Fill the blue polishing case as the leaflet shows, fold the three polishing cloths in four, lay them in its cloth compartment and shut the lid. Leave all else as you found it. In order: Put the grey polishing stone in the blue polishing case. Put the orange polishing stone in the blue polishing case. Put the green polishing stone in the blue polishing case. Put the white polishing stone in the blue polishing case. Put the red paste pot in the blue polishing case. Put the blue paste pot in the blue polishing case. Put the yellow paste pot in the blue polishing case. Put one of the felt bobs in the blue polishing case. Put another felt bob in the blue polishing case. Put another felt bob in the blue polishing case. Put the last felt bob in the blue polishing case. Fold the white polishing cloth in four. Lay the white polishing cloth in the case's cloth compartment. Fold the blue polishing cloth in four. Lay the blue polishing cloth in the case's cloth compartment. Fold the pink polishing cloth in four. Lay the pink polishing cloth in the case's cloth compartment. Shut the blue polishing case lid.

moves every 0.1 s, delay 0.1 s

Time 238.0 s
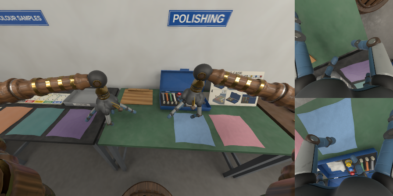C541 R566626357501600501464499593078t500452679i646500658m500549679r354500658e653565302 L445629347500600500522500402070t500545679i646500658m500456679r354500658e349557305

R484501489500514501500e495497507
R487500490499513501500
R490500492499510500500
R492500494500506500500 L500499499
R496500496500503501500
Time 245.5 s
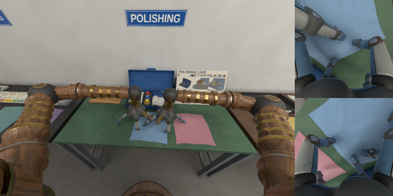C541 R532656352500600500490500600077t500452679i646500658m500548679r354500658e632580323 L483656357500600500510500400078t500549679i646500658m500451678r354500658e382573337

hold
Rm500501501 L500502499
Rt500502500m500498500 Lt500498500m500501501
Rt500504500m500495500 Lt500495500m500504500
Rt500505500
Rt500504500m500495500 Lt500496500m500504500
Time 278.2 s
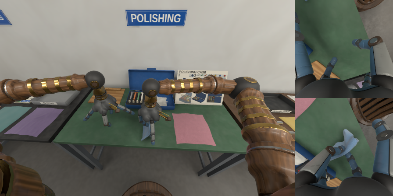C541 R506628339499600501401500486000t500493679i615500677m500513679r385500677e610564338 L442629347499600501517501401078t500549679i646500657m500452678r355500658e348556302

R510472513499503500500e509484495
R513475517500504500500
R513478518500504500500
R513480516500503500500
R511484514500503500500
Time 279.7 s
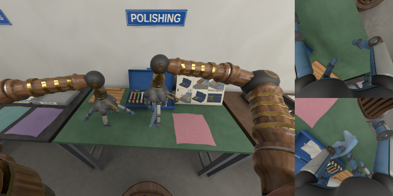C541 R514613351499600501400499494000t500493679i615500677m500513679r385500677e616556334 L441629346499600501516501401078t500549679i646500657m500452678r355500658e348556302

hold
hold
hold
hold
hold
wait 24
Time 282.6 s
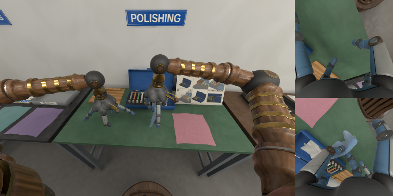C541 R514613351499600501400499494000t500493679i615500677m500513679r385500677e616556334 L441629346499600501516501401078t500549679i646500657m500452678r355500658e348556302

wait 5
R502499500
R507499507500501500500
R513498516
R519497525500501500500e508499495
R524496532500502499500e510497494
R526496534500502499500e508500495
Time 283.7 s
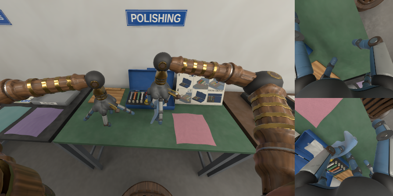C541 R520612360499600500400499496000t500493679i615500677m500513679r385500677e620556332 L441629347499600501516501401078t500549679i646500657m500452678r355500658e348556302

R525496534500502500500e507503496
R525496534501502500500e506500496
R526496534501502499500
R525497534501502499500
R524497535501502499500
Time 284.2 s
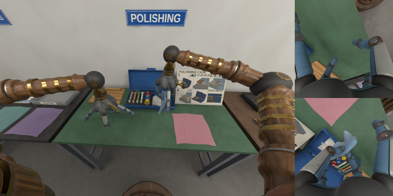C541 R534610380500600499400500500000t500493679i615500677m500513679r385500677e624556330 L441629346499600501516501401078t500549679i646500657m500452678r355500658e348556302

R524499535501502500500e497499502
R523501535501502500500
R522502536
R521504536501502500500
R521510534e491503506
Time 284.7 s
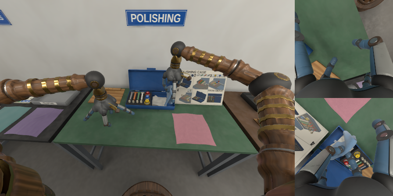C541 R546611400500600499400500503000t500493679i615500677m500513678r385500677e621557331 L441629346499600501516501401078t500549679i646500657m500452678r355500658e348556302

R519517529501501499500
R512524518502501499500
R505530507
R502526501
R500518499
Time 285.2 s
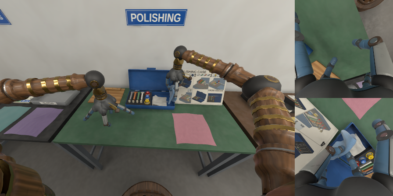C541 R553623411501600499400501505000t500493679i615500677m500513678r385500677e620563332 L441628346499600501516501401078t500549679i646500657m500452678r355500658e348556301

R500509498
hold
hold
hold
R500499499
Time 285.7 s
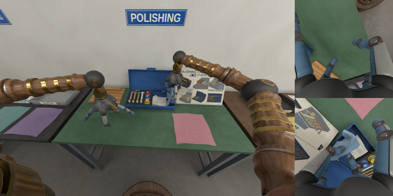C541 R553627411501600500400501505000t500493679i615500677m500513678r385500677e621565332 L441628346499600501516501401078t500549679i646500657m500452678r355500658e348556301

hold
hold
hold
hold
hold
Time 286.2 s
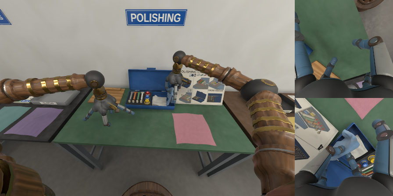C541 R553627411501600500400501505000t500493679i615500677m500513678r385500677e621565332 L441628346499600501516501401078t500549679i646500657m500452678r355500658e348556301

hold
hold
hold
hold
hold
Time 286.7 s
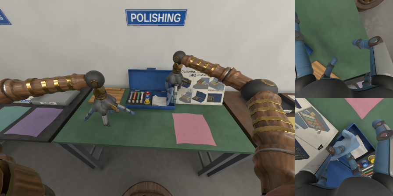C541 R553627411501600500400501505000t500493679i615500677m500512678r385500677e621565332 L441628346499600501516501401078t500549679i646500657m500452678r355500658e348556301

hold
hold
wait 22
R497503499
R493506499500500501500e495503503
R487507500e490503506
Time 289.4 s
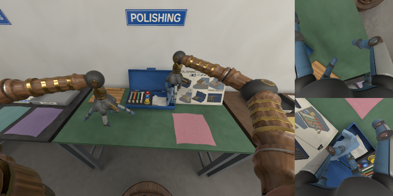C541 R551629411500600500400500505000t500493679i615500677m500512678r385500677e620566332 L441629346499600501517501401078t500549679i646500657m500452678r355500658e348556301

R483507500501500500500e489505506
R481507499503500500500e490506506
R481504499504500500500e491503505
R481506499504500500500e491505505
R481508499504500500500e491506505
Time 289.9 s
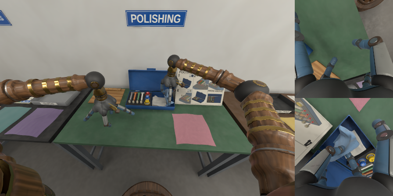C541 R542633412500600504400500505000t500493679i615500677m500512678r385500677e615568335 L441630346499600501516501401078t500549679i646500657m500452678r355500658e348557301

R482509499504500500500e491505504
R483510499504500500500
R484511498505500500500
R485512498505500500500
R486512499505500501500
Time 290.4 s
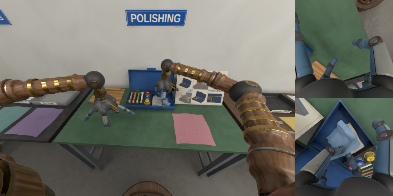C541 R532638412501599512400500505000t500493679i615500677m500512678r385500677e612571337 L441629346499600501516501401078t500549679i646500657m500452678r355500658e348556301

R486513498505500501500
R487512498504500500500
R488510499504499500500
R491507499503500500500
R494505499502500500500
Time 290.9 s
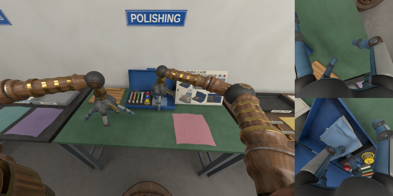C541 R524645412501598520400500505000t500493679i615500677m500512678r385500677e609575338 L441629346499600501516501401078t500549679i646500657m500452678r355500658e348556301

R497502499
hold
hold
hold
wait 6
R501500499t500519487i502500499m500473482r498500499e498498501
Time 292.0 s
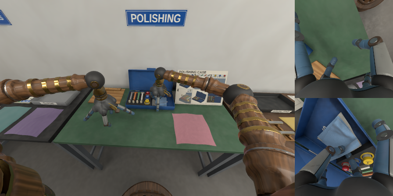C541 R523646412501598521400500504000t500493679i615500677m500512678r385500677e609575338 L441629346499600501516501401078t500549679i646500657m500452678r355500658e348556301

Rt500511492i512500494m500482489r487500493
R500499499t500495498i523500487m500499498r475500485
R499498498t500495500m500500501r478500486
R498497498t500489500i515500489m500507501r484500489
R498496498t500493501i511500491m500506502r491500492
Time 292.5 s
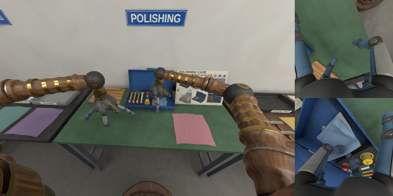C541 R523646412501598521400500504008t500486679i638500664m500513679r360500662e608574338 L441629346499600501516501401078t500549679i646500657m500452678r355500658e348556301

R498492498t500492500m500509500
R498487498t500498500m500503500
R499481498499500500500t500494500m500507500r498500499
R500476497498500500500t500498500m500503500
R501472495497500500500t500493500m500508500e497486502
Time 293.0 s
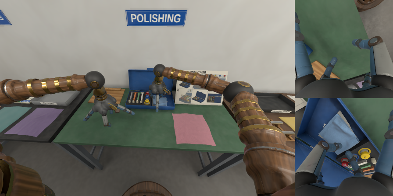C541 R521637411501598519400500504026t500477679i646500657m500523679r353500657e608571339 L441629346499600501516501401078t500549679i646500657m500452678r355500658e348556301

R503471493496500500500t500498500m500503500e497484501
R505476489496500501500t500493500m500507500e502489499
R507483484496500501500t500489500m500511500
R510485476495501500500t500485500m500516500
R512486468494502500500t500486500m500515500
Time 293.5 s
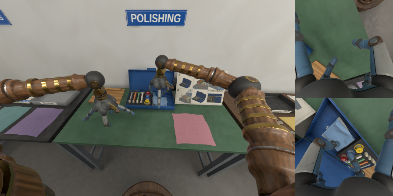C541 R524626403500599512400500505052t500464679i646500657m500535678r354500658e611564337 L441629346499600501516501401078t500549679i646500657m500452678r355500658e348556301

R513490463495505500500e517496491
R512495461496509501500e518497490
R511497461496511501500
R510498461496511501500
R510500460497510500500
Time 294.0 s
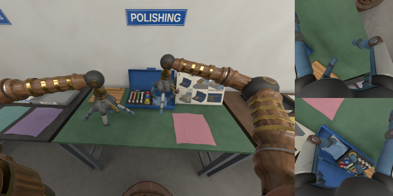C541 R530622383500600505402499521070t500455679i646500657m500545678r354500658e622563331 L441628346499600501516501401078t500549679i646500657m500452678r355500658e348556301

R511500461497510500500e517502489
R510500464496509501500e514500490
R508500468496508501500
R507501474497506500500
R505500482498505500500
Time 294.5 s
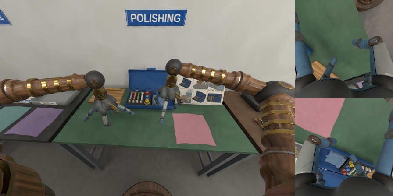C541 R534623365500600501407500536070t500455679i646500657m500545678r354500658e631564325 L441629346499600501516501401078t500549679i646500657m500452678r355500658e348556302

R502500490
hold
R500499499
hold
R502499499t500497500m500504500 L502499499
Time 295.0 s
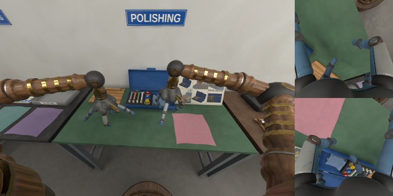C541 R535623362500600500408500539070t500455679i646500657m500545678r354500658e632564325 L441629346499600501516501401078t500549679i646500657m500452678r355500658e348556302

R506501498500502500500t500496500 L508500499
R511502496500504500500 L516501499500501500500
R517503495500507500500 L524502500
R521504495500508500500 L530502501
R523505495500509500500e517503485 L533502501e522501529
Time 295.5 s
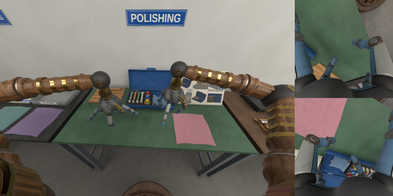C541 R543625361500600500413500549078t500451679i646500657m500549679r354500658e637566320 L453630347499600501516501401078t500549679i646500657m500452678r355500658e354557311

R523505495500509500500e517502484 L533502500e523500528
R522504494500509500500e516503485 L532502500500501499500e525500526
R521504494500509500500e515505485 L532503501
R521504494500509500500e515504484 L532503501
R522505494500509500500 L532503500
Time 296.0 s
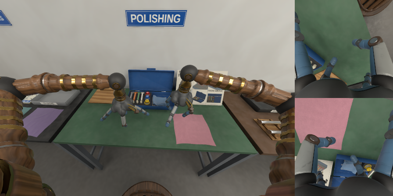C541 R554628358500600500422499562078t500451679i646500657m500549679r354500658e646567311 L469632348499600500515501401078t500549679i646500657m500452678r355500658e368557325

R522505494499508500500 L532502500500501500500
R521503495499508500500 L531501501
R521504495500509500500 L531503501
R521504494500509499500 L531503500e529504519
R521504494500509499500 L532502500501501499500e528500517
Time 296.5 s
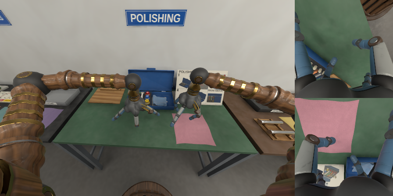C541 R566631356500600500433500575078t500451679i646500657m500549679r354500658e654570300 L487634349499600500514500401078t500549679i646500657m500452678r355500658e384558337

R521504495500509500500 L531502500
R521505495500509500500e511501483 L531503501500501499500
R521504495500509500500 L531503501
R520504494500509499500 L530503501e529503513
R520504494500508499500 L530502500e530500512
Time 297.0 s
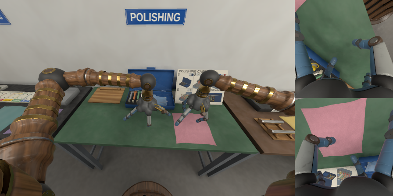C541 R578633353500600500447500585078t500451679i646500657m500549679r354500658e660570290 L504635350499600500513500401078t500549679i646500657m500452678r355500658e401559346

R520504494500508500500 L531503500
R521504495500509500500 L531503500500501499500
R521504495500509500500 L531502501
R520504495500509500500 L530502501e530501507
R520504494500509499500 L530502500
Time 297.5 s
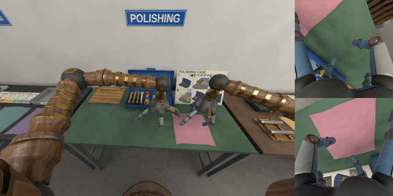C541 R590636351499600500463500593078t500451679i646500657m500549679r354500658e665573279 L522637351499600500512500401078t500549679i646500657m500452678r355500658e418560351

R520504494500509499500 L530502500501501499500
R520504494500509500500 L531502501
R520504495500509500500 L531503501
R521504495500508499500 L531503501e532503503
R520504495500508499500 L530503501500501499500e532502501
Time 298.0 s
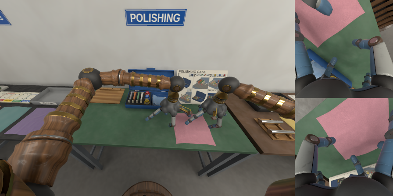C541 R603641348500600500480500598078t500451679i646500657m500549679r354500658e668576269 L541641352500600500511500401078t500549679i646500657m500452678r355500658e436564353

R517507495500508500500 L530503500
R513512495500508500500e503509488 L529504500
R504515497e501505495 L527508501
R497519498 L521518499
R495519499 L512523499
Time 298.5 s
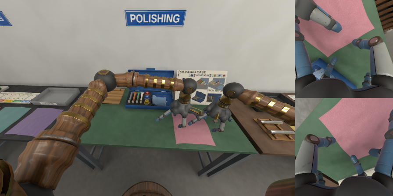C541 R607647347499600499489501599078t500451679i646500657m500549679r354500658e669579264 L555644352500600499510499401078t500549679i646500657m500452678r355500658e451566353

R496517500 L505523499
R497513499 L501518499
R499508498 L500513498
R499503498 L499507499
R499500499
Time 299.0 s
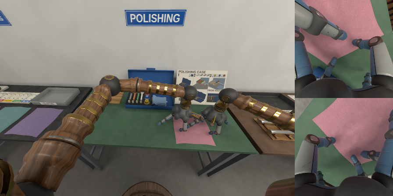C541 R606654347500600500489500599078t500451679i646500657m500549679r354500658e669583264 L557654352500600500510500401078t500549679i646500657m500452678r355500658e453572353

hold
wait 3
R498499499 L498499499
L497499499
Le501497500
hold
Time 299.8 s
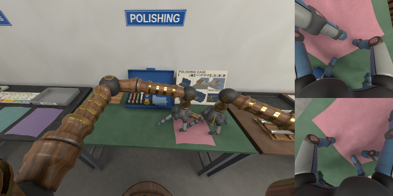C541 R606654347500600500489500599078t500451679i646500657m500549679r354500658e669583264 L556654352500600500510500401078t500549679i646500657m500452678r355500658e452571353

hold
R499501499501501500500 L500501499
R499503499 L500504500500501501500
R499504498 L500504500
R499503499 L500503500501500500500
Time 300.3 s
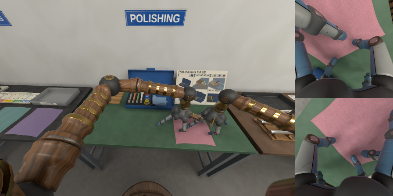C541 R606655347500600500490500599078t500451679i646500657m500549679r354500658e669584263 L557655352499600500509500400078t500549679i646500657m500452678r355500658e453572353

R498502499 L499503499
R498502499 L498503499
hold
Rm500500501
Lm500499501
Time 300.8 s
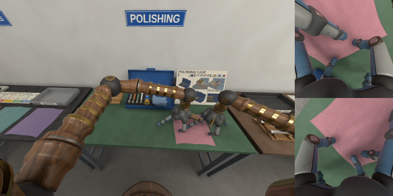C541 R606656347500600500490500599077t500451678i646500657m500548679r354500658e669585264 L557656353500600500510500400077t500548678i646500657m500452678r355500658e453572353

hold
Rt500500501
hold
Rm500501501 Lt500501501
Rt500499501
Lm500498501
hold
hold
Rt500499500m499501500
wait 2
R499501499
Rt500502500m500498500 Lt500497500m500502500
Rt500505500m500496500 Lt500495500m500505500
Lt500495500
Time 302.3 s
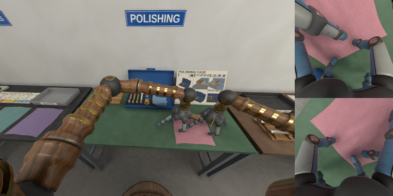C541 R606656347500600500490500599074t500453679i646500657m500547679r354500658e669585264 L557656353500600500510500400073t500546679i646500657m500454679r355500658e453572353

Rt500505500m500496500 Lt500495500m500505500
Rt500504500m500496500 Lt500495500m500504500
Rt500504500m500496500 Lt500495500m500504500
Rt500504500m500496500 Lt500496500m500504500
Rt500504501m500496501 Lt500496500m500504500
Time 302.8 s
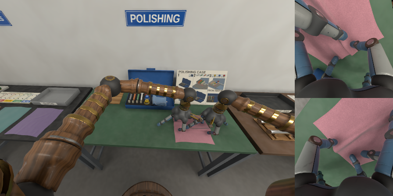C541 R606656347500600500490500599061t500461678i646500657m500541678r354500658e669585264 L557656353500600500510500400058t500538678i646500657m500460678r355500658e453572353

Rt500504501m500496501 Lt500496500m500504500
Rt500504500m500496500 Lt500496501m500504501
Rt500505500m500495500 Lt500496501m500504501
Rt500505500m500495500 Lt500496500m500504500
Rm500496500 Lt500495500m500505500
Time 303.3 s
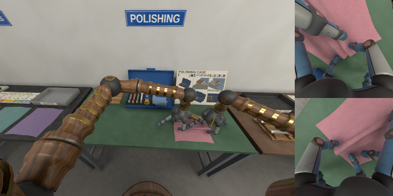C541 R606656347500600500490500599048t500468678i646500657m500535679r354500658e669585264 L557656353500600500510500400046t500532679i646500657m500466679r355500658e453572353

Rt500504500m500495500 Lt500495500m500505500
Rt500504500m500496500 Lt500496500m500504500
Rm500496500 Lt500496500m500504500
Rt500503501m500496501 Lt500496501m500504501
Rt500503501m500496501 Lt500497501m500504501
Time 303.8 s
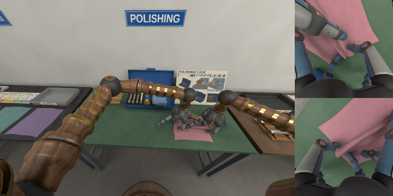C541 R606656347500600500490500599034t500474678i646500657m500528678r354500658e669585264 L557656353500600500510500400031t500524678i646500657m500473678r355500658e453572353

Rt500503501m500496501 Lt500496500m500504500
Rt500504500m500495500 Lt500495500m500505500
Rt500505500m500495500 Lm500505500
Rt500504500m500495500 Lt500496501
Rt500504500m500495500 Lt500496501m500504501
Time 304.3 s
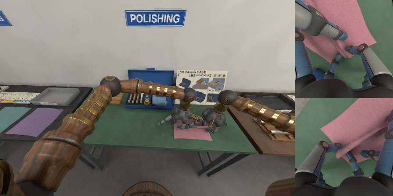C541 R606656347500600500490500599018t500483678i646500657m500520679r354500658e669585264 L557656353500600500510500400015t500516678i646500657m500481678r355500658e453572353

Rt500504500m500495500 Lt500496500m500504500
Rm500496500 Lt500495500m500505500
Rt500503501m500496501 Lt500496500m500505500
Rt500503501m499496501 Lt500496501
Rt500503501m499496501 Lt500496500m500504500
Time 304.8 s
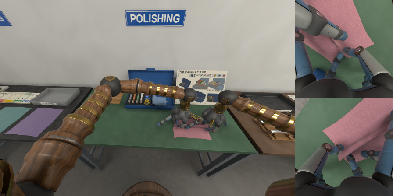C541 R606656347500600500490500599005t500488678i646500657m501513679r354500658e669585264 L557656353500600500510500400002t500509679i646500657m500487679r355500658e453572353

Rt500504500m499495500 Lt500498500m500505500
Rt500505500m500494501 Lt500498499m500502499
Rt500504500m500496501 Lt500490494i497500503m500513492r501500501
Rt500510494i498500502m499487492r502500501 L499503499t500482489i493500506m500523485r505500504
Rt500520488i495500505m499475483r505500504 Lt500477485i493500506m500531478r508500507
